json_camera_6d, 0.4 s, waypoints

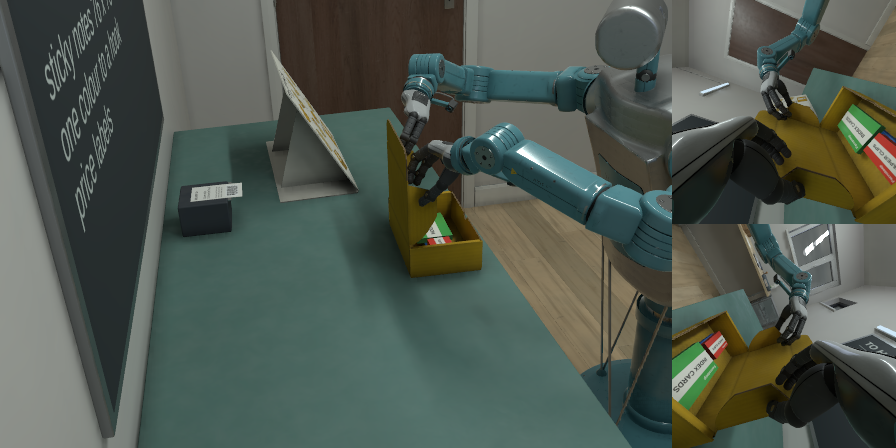R 135 -148 1553, -41 91 8, 1 9 -100, 25, tips 14 26 124, 21 64 124, 4 68 124. L 157 -67 1392, -48 66 58, 23 73 -64, 37, tips 14 -19 125, 21 -71 125, 4 -71 126. Base. Camera 1582, -6 -89 -46
{"right": {"position": [0.135, -0.148, 1.553], "rotation": [0.912, 0.407, 0.045, 0.009, 0.091, -0.996], "gripper": 0.025, "thumb": [0.014, 0.026, 0.124], "index": [0.021, 0.064, 0.124], "middle": [0.004, 0.068, 0.124]}, "left": {"position": [0.157, -0.067, 1.392], "rotation": [0.849, 0.175, 0.499, 0.228, 0.730, -0.644], "gripper": 0.037, "thumb": [0.014, -0.019, 0.125], "index": [0.021, -0.071, 0.125], "middle": [0.004, -0.071, 0.126]}, "base": [0.000, 0.000, 0.000]}

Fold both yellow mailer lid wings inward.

{"right": {"position": [0.136, -0.147, 1.550], "rotation": [0.914, 0.403, 0.043, 0.008, 0.087, -0.996], "gripper": 0.034, "thumb": [0.015, 0.021, 0.125], "index": [0.021, 0.071, 0.125], "middle": [0.004, 0.071, 0.125]}, "left": {"position": [0.158, -0.068, 1.395], "rotation": [0.850, 0.173, 0.498, 0.227, 0.732, -0.643], "gripper": 0.021, "thumb": [0.017, -0.027, 0.124], "index": [0.021, -0.071, 0.125], "middle": [0.004, -0.072, 0.125]}, "base": [0.000, 0.000, 0.000]}
